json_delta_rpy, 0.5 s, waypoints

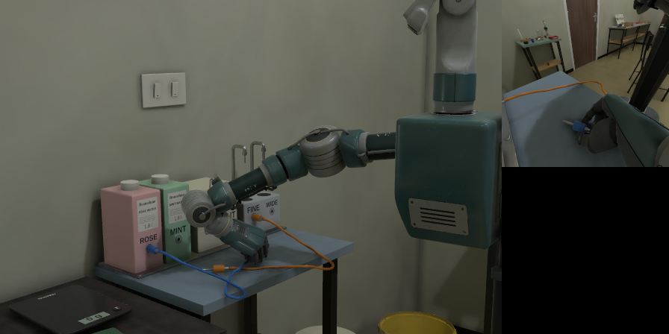R 567 -76 14, 26 -55 -79, -91 -41 -2, 6, tips 15 32 125, 16 63 126, 6 43 74, -10 40 66, -22 39 60. Base. Camera -348 1140 511, 59 -78 -18, -80 -60 -1

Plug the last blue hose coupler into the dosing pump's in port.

{"arm": {"position": {"x": 0.6, "y": 0.2, "z": -3.0}, "rotation": {"roll": 0.2, "pitch": 0.0, "yaw": 0.1}, "grip": 0.00, "thumb": {"thumb_x": 3.2, "thumb_y": 31.0, "thumb_z": -13.5}, "index": {"index_x": 5.3, "index_y": -30.3, "index_z": -14.0}, "middle": {"middle_x": 0.0, "middle_y": 0.0, "middle_z": -3.0}, "ring": {"ring_x": 0.0, "ring_y": 0.0, "ring_z": -3.0}, "little": {"little_x": 1.0, "little_y": 0.0, "little_z": -2.6}}, "base": {"forward": 0.0, "left": 0.1, "turn_left": 0.0}}
